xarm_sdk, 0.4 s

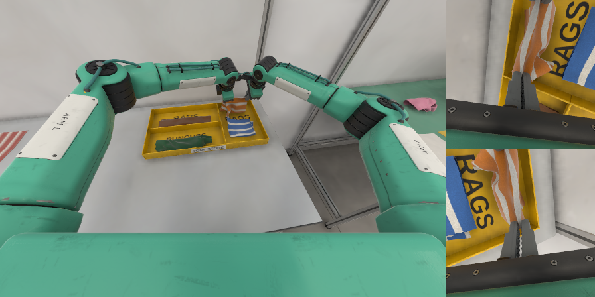R 811 -125 911, 45 17 -88, 87 14 47, 5. L 794 -17 912, 48 -2 -88, -87 -15 -47, 2. Base. Head 0 52. Camera 132 -1 1355, 61 0 -79, 0 -100 0
right.set_servo_cartesian([811.4, -125.5, 911.0, 151.5, -4.7, 101.6])
right.set_gripper_position(36)
left.set_servo_cartesian([794.1, -17.3, 912.4, -151.6, -5.0, -82.6])
left.set_gripper_position(16)
base.move(0.0, 0.0, 0.0)
head.move(0.0, 51.9)

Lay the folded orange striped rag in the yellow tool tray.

right.set_servo_cartesian([796.3, -139.2, 910.4, 151.6, -4.8, 101.6])
right.set_gripper_position(52)
left.set_servo_cartesian([778.4, -31.7, 911.2, -151.6, -5.0, -82.6])
left.set_gripper_position(4)
base.move(0.0, -0.2, 0.0)
head.move(0.1, 51.9)
